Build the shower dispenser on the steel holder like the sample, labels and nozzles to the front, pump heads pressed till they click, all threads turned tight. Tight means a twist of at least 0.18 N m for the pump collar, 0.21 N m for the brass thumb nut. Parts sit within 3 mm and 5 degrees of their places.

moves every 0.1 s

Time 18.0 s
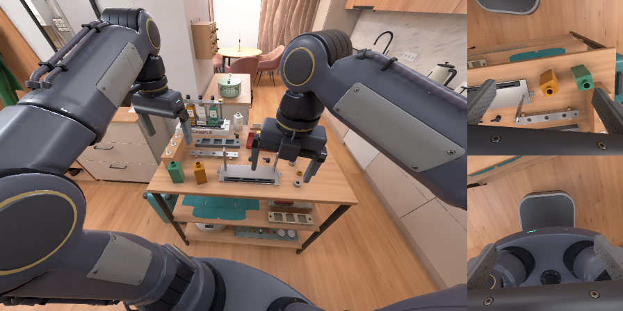C545 R523575309500600500595500469110e570539251 L452571338500600500405500531110e445535263 E518544

R500499499 L500499499
B505500504
B516499513
B531498526
R502501503 L502501503 B544497536
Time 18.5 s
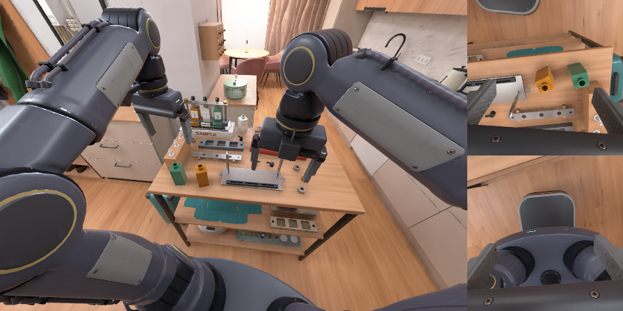C544 R523575310500600500595500469110e570539249 L452570338500600500405500531110e445535263 E518544

B554497544
B555498545
B553498544
B546498539
B535498530
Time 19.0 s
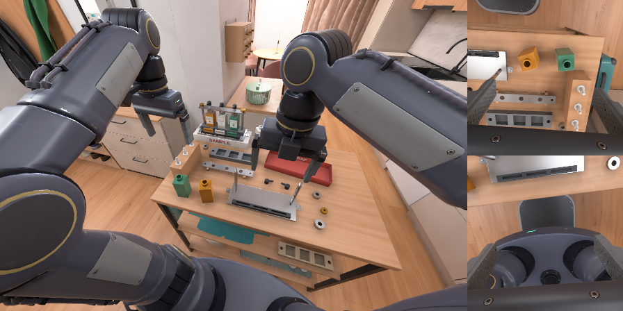C545 R523575309500600499595500469110e569539247 L452571338500600500405500531110e445535261 E518544

R499499496 B521499517
hold
hold
hold
hold
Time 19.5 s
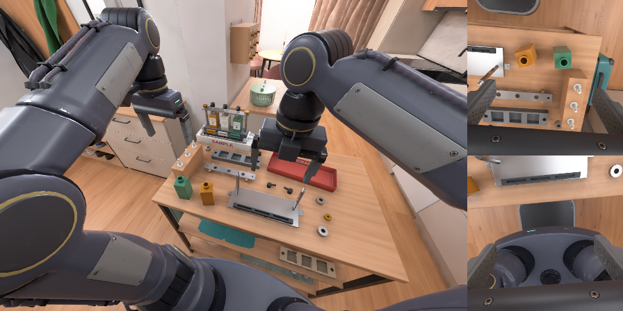C544 R523575309500600500595500469110e571539251 L452571338500600500405500531110e446535264 E518544

hold
hold
hold
hold
R500498498 L500498498
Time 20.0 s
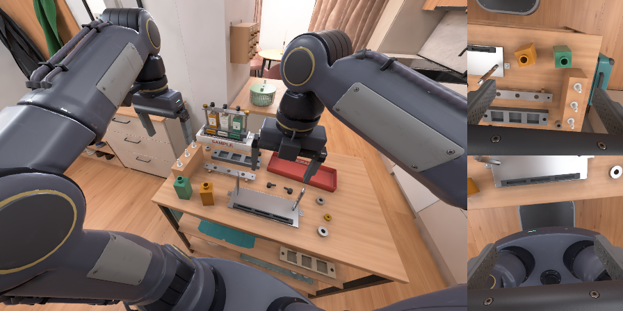C545 R523575309500600500595500469110e570539251 L452571338500600500405500531110e445535264 E518544

R500492499e500493500 L500492499e500493500
R500484499e500484500 L500484499e500484500
R500478499e500479500 L500478499e499479500
R500477498e500479500 L500477498e499479501
R500479498e500480500 L500479498e500480500
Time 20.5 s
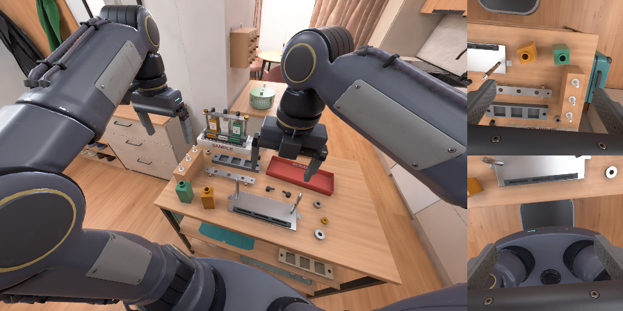C545 R523574309500600500595500469110e570540251 L452570338500600500405500531110e445536264 E518544

R500486499e501483499 L501486498e501483499
Le501491499
hold
hold
hold
R500499498
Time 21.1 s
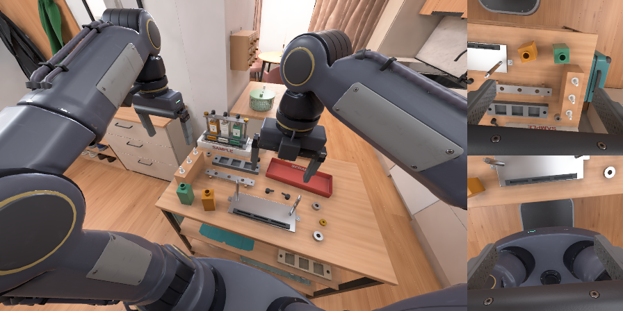C545 R523575309500600500595500469110e570539251 L452571338500600500405500531110e445535263 E518544

E496502
L500499499 E478511
E453523
E434532
E436531
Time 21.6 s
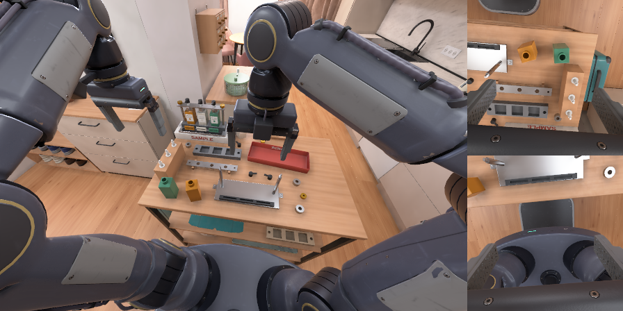C550 R507573314500600500599500488110e565537266 L432569328500600500401500512110e440533254 E506550

E456521
hold
hold
hold
hold
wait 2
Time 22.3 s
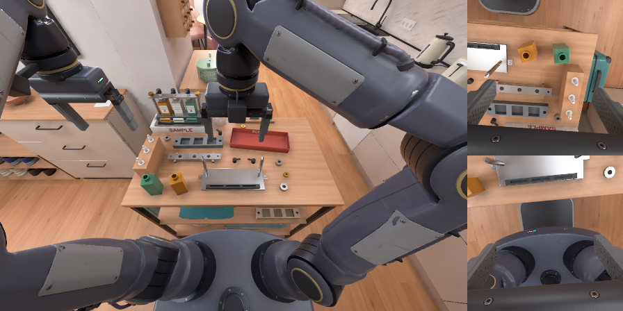C553 R498572315500600500600500500110e560536274 L421568321500600500400500500110e437532248 E500553

R505506509502493500462
R510513521505484500500
R515519533507476499500
R518523541509470498500
R521527547510467496500
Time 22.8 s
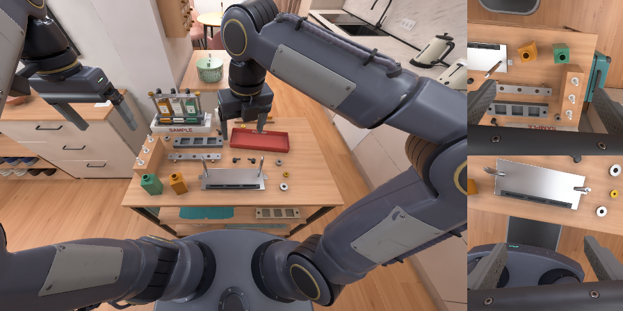C553 R503581329500600509594497533080e563537275 L421568321500600500400500500110e437532248 E500553

R522529550511464495500
R522530551511464493500
R523530550511464492500
R523530550511464491500
R522530551511465489500
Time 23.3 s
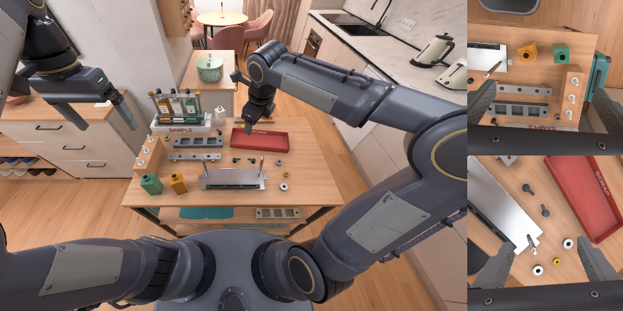C553 R516597357500596528552476582072e567539281 L421568321500600500400500500110e437532248 E500553

R521531551512466488500
R522532551512465486500
R522532550511466485500
R521531549511468484500
R521531550511469483500
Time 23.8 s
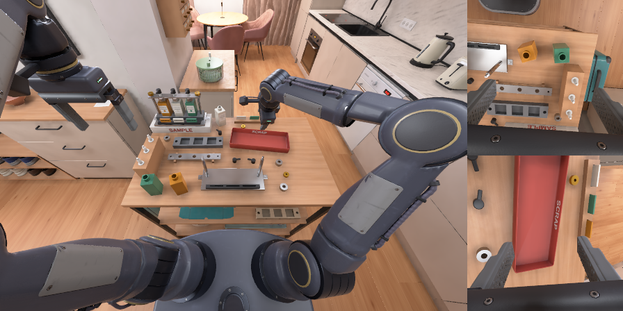C553 R528615385501588547486454587072e570546294 L421568321500600500400500500110e437532248 E500553

R521532551511468482500
R521531549511470481500e508525530
R521531549512471479500e508528530
R521531550512471478500
R521531550511472477500
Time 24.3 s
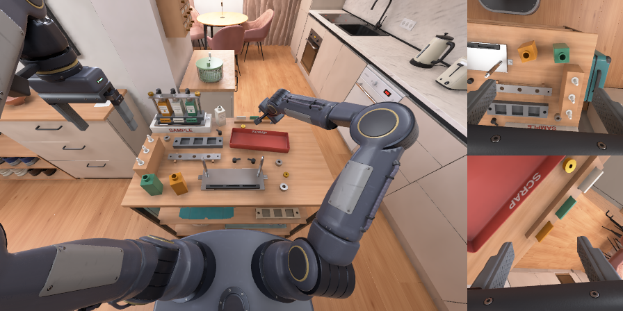C553 R539633413500577564426458552072e574561310 L421568321500600500400500500110e437532248 E500553

R521532549511474476500
R521533548511475476500
R518531542510479478500
R516531537509482480500
R511525527507487485500
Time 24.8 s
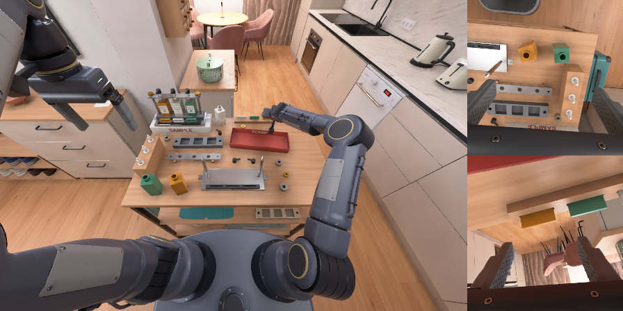C553 R550651437500565576401490508072e574581324 L421568321500600500400500500110e437532247 E500553

R507518518505492490500
R503508509503496494500
hold
R500499499
hold
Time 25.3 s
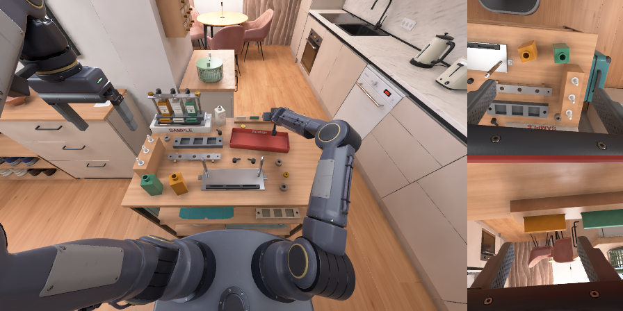C553 R552656442501562579400500500072e572586327 L421568321500600500400500500110e438532247 E500553

hold
hold
hold
R499498498
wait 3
R501506507
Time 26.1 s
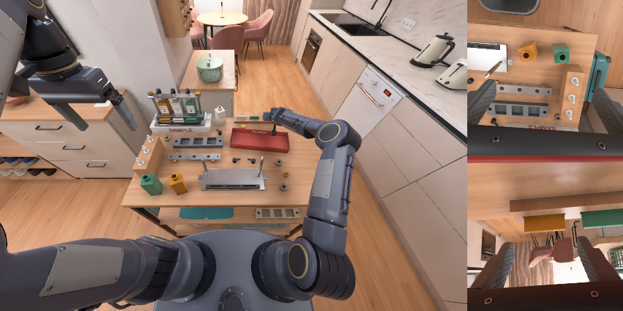C553 R552656442501562579400500501072e572586327 L421568321500600500400500500110e437532247 E500553

R501513515
R500517519
R499516519
R500514515
R501510511
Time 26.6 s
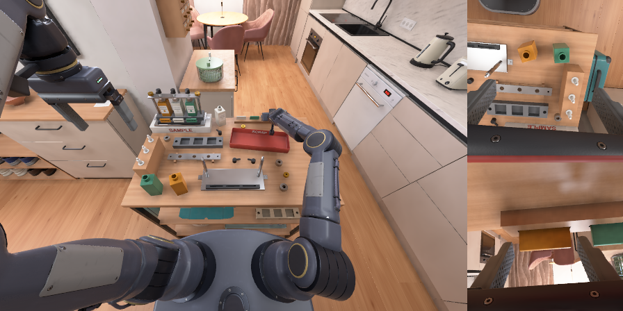C553 R552664451501562579400500501072e569602333 L421568321500600500400500500110e437532247 E500553

R500504506
hold
hold
R500498498500500500482
hold
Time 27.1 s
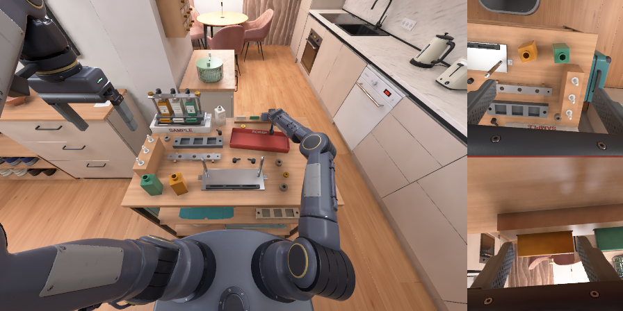C553 R552665453501562579400500501072e568605333 L421568321500600500400500500110e438532247 E500553

hold
hold
R500499499
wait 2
R500499498500500500494
hold
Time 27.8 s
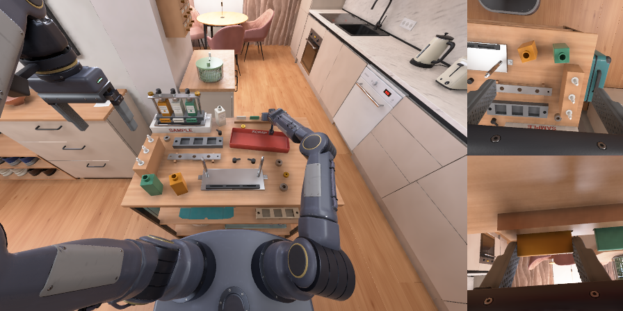C553 R552665453501562579400500501059e568605333 L421568321500600500400500500110e437532247 E500553

R500499499
hold
hold
R499489498
R498480496501500500500
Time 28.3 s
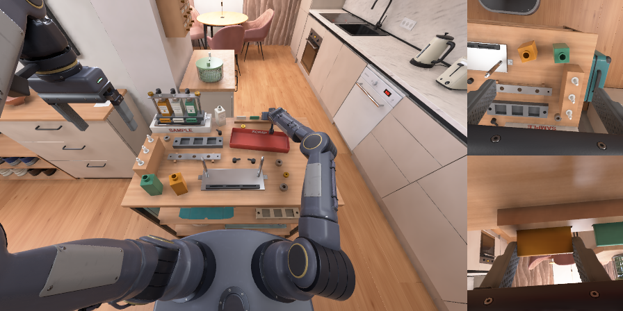C553 R552663453501562579400500501059e568604333 L421568321500600500400500500110e437532247 E500553

R490476485
R481480471e502457488
R475482459e495448484
R471487450e489447481
R469491447e490455481
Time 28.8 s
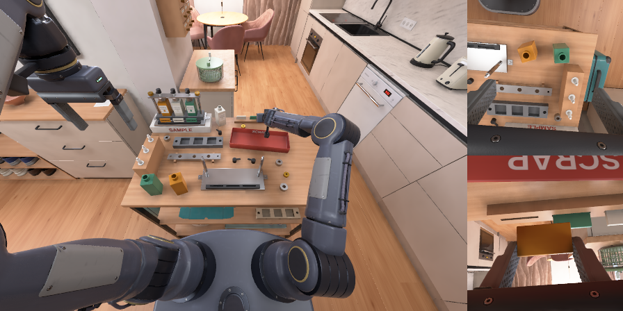C553 R540653434501561579400500501059e566579326 L421568321500600500400500500110e437532247 E500553

R469493448e496467483
R468493448e499474484
R468494448
R467494448
R467494447
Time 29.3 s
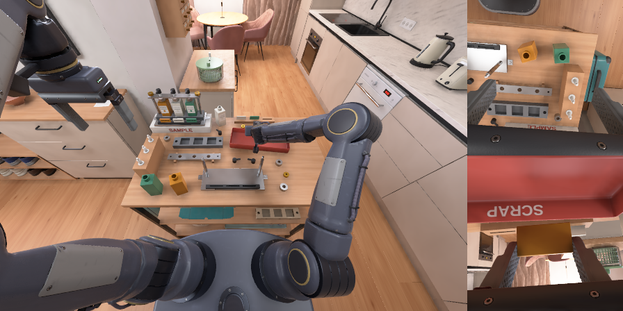C553 R522650406500561579400500501059e565565317 L421568321500600500400500500110e437532248 E500553

R467495447
R467497449
R467500449
R468502448e485496499
R467503448
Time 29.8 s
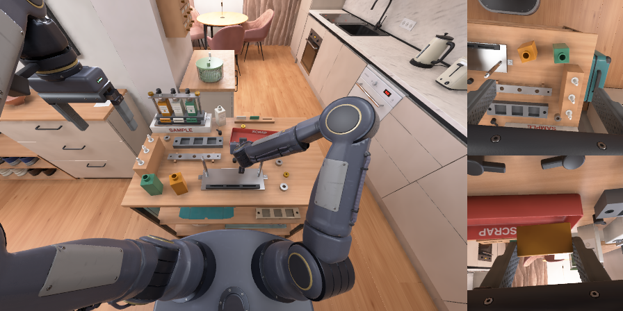C553 R505650378501561579400500501059e558558313 L421568321500600500400500500110e437532248 E500553

R468505448
R468505448
R469505449
R468505449
R469507450
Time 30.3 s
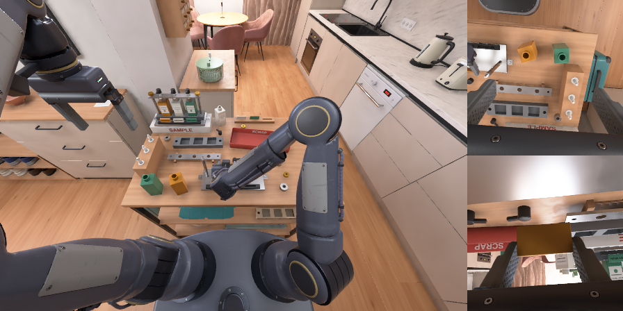C553 R487653350500561579400500501059e540558314 L421568321500600500400500500110e437532248 E500553

R472509454e460510502
R477510460
R482510470
R487508478500499501500
R494504488
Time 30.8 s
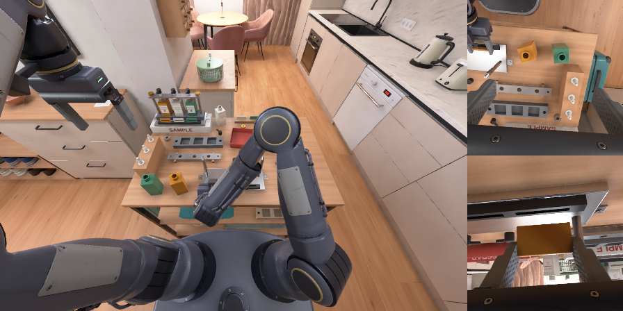C553 R477658333500561579400500500059e522563314 L421568321500600500400500500110e438532248 E500553

hold
hold
hold
R501504500
R501508500499501499500
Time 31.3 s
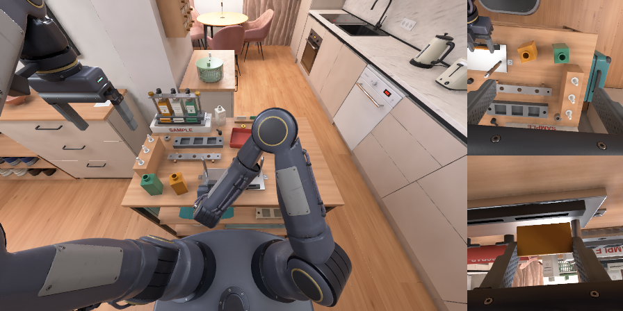C553 R477659333500561579400500500059e520564314 L421568321500600500400500500110e437532248 E500553

R501509500
R501507499500500500500
R501504499
hold
hold
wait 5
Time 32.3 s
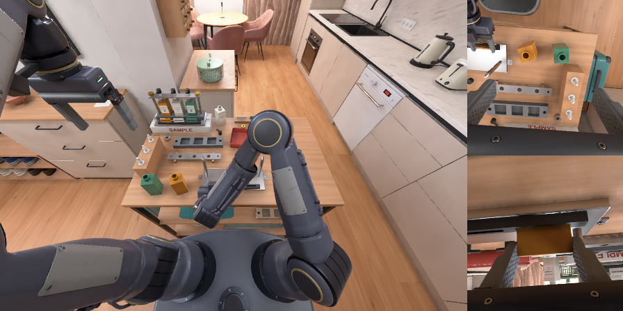C553 R477662333501562579400500501059e518566315 L421568321500600500400500500110e437532248 E500553

R502502499
R502505499500500500510
R501504499501500500507
hold
hold
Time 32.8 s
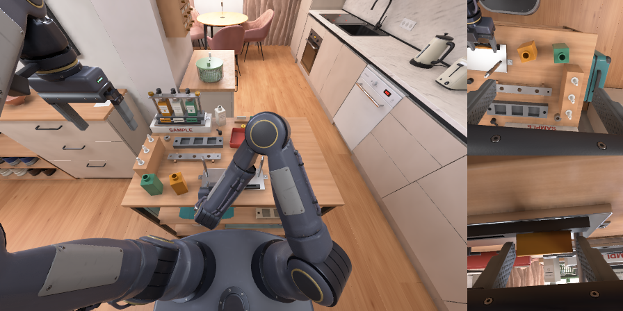C553 R477664333501561579400500501069e517568315 L421568321500600500400500500110e437532248 E500553

hold
hold
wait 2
R502488500499499501500 L506506499500508500462
R505477503e522483496 L512514501500518500500
R518474515500500500500e535481497 L519521502500528500500
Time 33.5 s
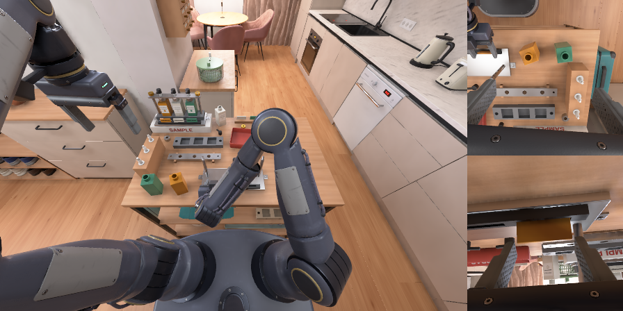C553 R478659334499562579400499500066e522564314 L423571321500600500401500513110e437533247 E500553

R531478529 L523526502500535500500
R538484539 L525530503501538500500
R539486545500500500506 L527534504501542500500e487502499
R536488549 L528536504500544500500e483503504
R534490552 L528536504500544500500
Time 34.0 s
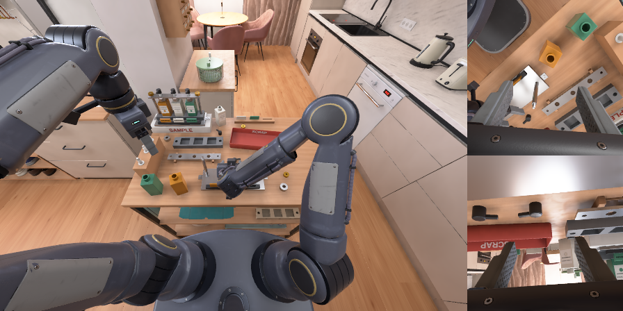C553 R496650356500562578400500500071e548556312 L436589324500600500436500577072e429534246 E500553

R531492554 L528537503500544500500
R528494554 L527537503500543500500
R527496556 L527538504500544499500
R525499557e516513509 L527539505501544499500
R522502556e511517513 L527538504501543500500
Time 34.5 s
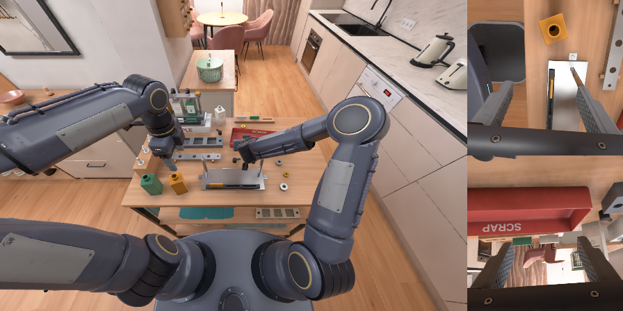C553 R511648386500562578400500500072e561558312 L451610326500600500515500599072e409540261 E500553

R523504558e507519516 L528539503500544500500
R521505557 L527539504500543499500
R520505557 L527540504500543499500
R519505559 L527541504500544500500e495534557
R518506558 L527542504501543500500e501536555
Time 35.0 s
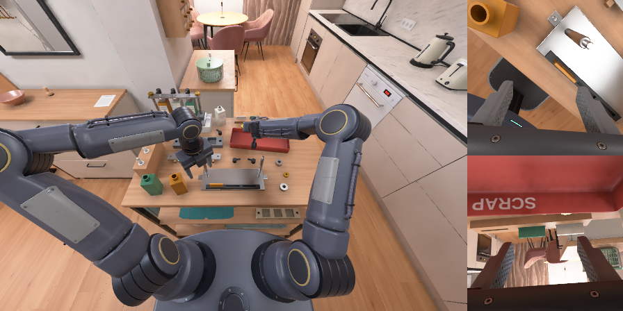C553 R524651419500562578400500500072e562569321 L466632329500600499584501555072e400557292 E500553

R515508552 L524541503501538500500e505534547
R513510546 L521538502500533500500
R510510536 L516531501500525499500
R505508524 L510521501500516499500
R501504511 L505511499501509500500
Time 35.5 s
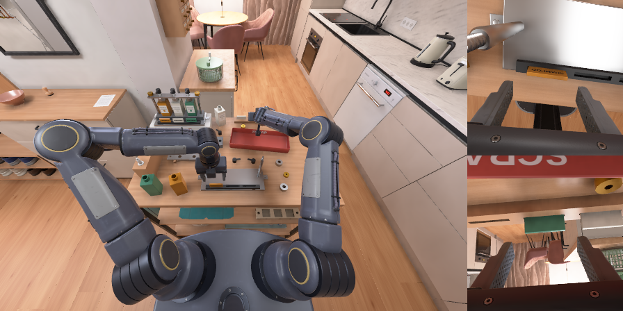C553 R531656441500562578400500500072e560586330 L476651330500600499600500502072e403571310 E500553

hold
hold
hold
R499499499500501500500
hold
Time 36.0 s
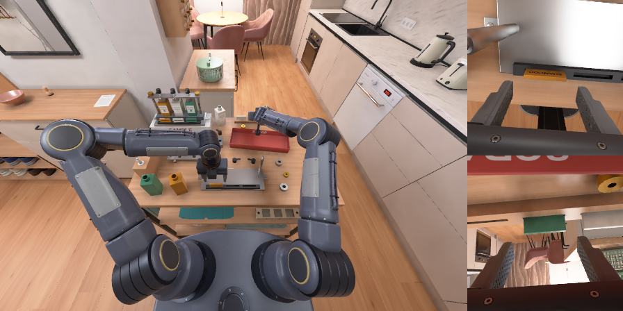C553 R531656442500562578400500500072e559587331 L477652330500600500600500499072e404572311 E500553

hold
L500498499
hold
hold
hold
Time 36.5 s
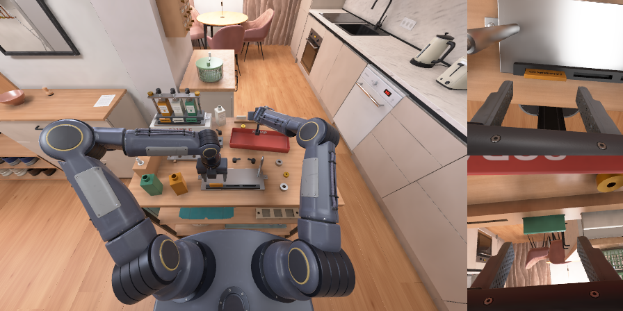C553 R531656442501562578400500501072e559587331 L476652330500600500600500500072e404571311 E500553

L500509499
L500519499
L500525499
L501525499
L500521499e500515510
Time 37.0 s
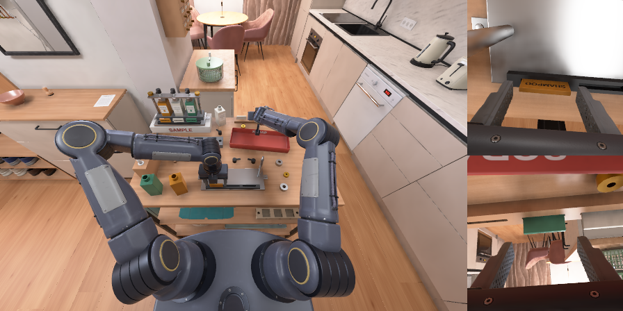C553 R531656442501562578400500501072e559587331 L477663330500600500600500499072e405576315 E500553

L500514499
L500507499500500500500
hold
hold
L500499499500500500482
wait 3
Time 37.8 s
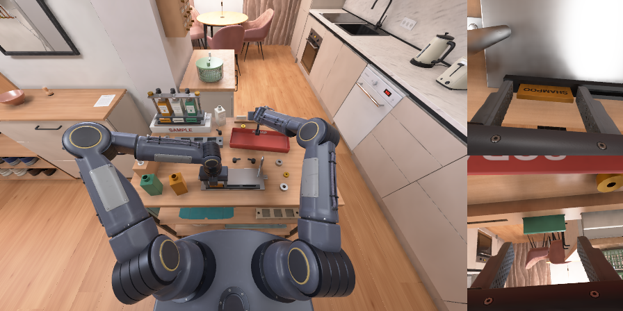C553 R531656442501562578400500501072e559587331 L477666330500600500600500500067e405579317 E500553

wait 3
L500500499500500500494
hold
hold
L500489499
L500480500500498500500
L500480499500486500500
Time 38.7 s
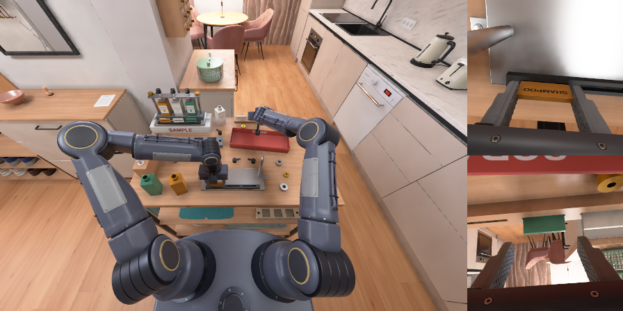C553 R531656442501562578400500501072e559587331 L476661330500600500600500501059e405576315 E500553

L500485499500473500500
L500489499500463500500e503486493
L500490499500456500500e504486493
L500491499500454500500
L501491499500454500500
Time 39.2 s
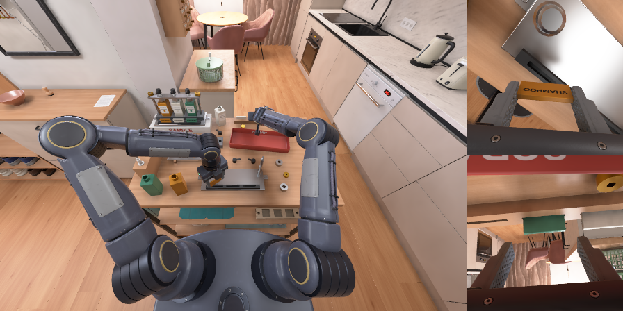C553 R531656442501562578400500501072e559587331 L476655330500600500575500566059e407568310 E500553

L500492499500455500500
L500492499500454500500e507486490
L500493498500454500500e506488491
L500494499500454500500e508487492
L500495499500454500500e508487492
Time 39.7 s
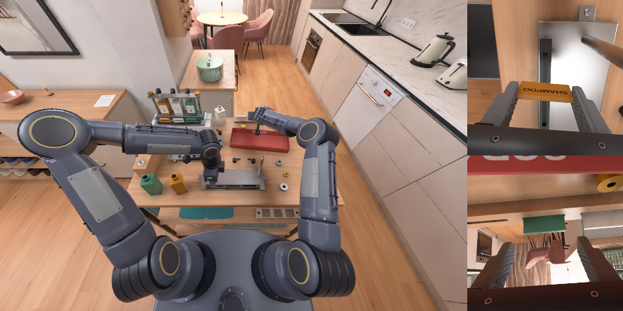C553 R531656442501562578400500501072e559587331 L476652330500600500498500600059e411559304 E500553

L500496499500453500500e509488492
L500498499500453500500e509489493
L500500499500454500500
L500504499500454500500
L500508498500455500500
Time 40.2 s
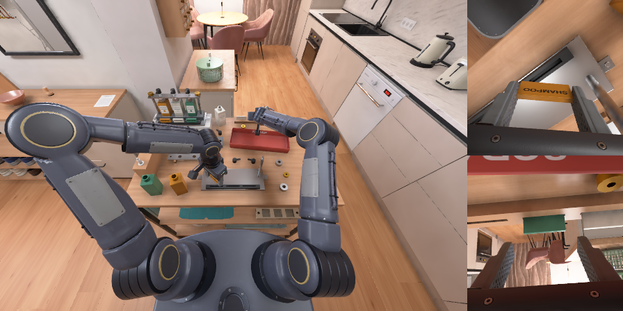C553 R530656442501562578400500501072e559587331 L476652330500600500421500561059e416553300 E500553

L500512499500459500500e509499504
L500516499500462500500e508502507
L500516499500470500500
L500513498500479500500
L500507498500489500500
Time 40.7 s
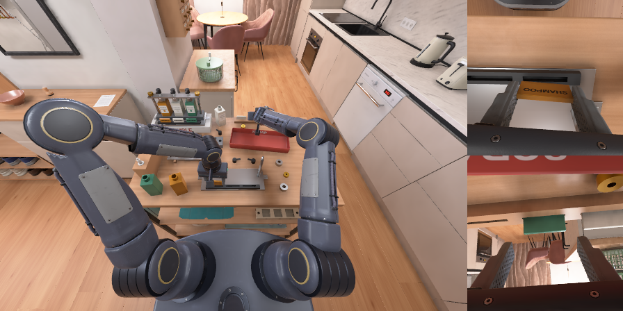C553 R530656442501562578400500501072e559587331 L476659330500600500400500504059e421552303 E500553

hold
hold
L500503500501500500500
L500508500
L500509499
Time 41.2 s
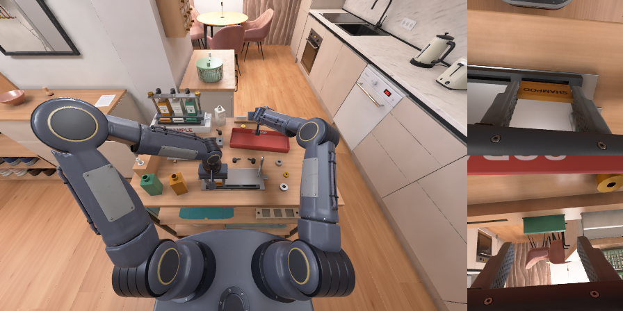C553 R530656442501562578400500501072e559587331 L476662330500600500400500500059e422553304 E500553

L500508499
hold
hold
hold
L500503499500499500500
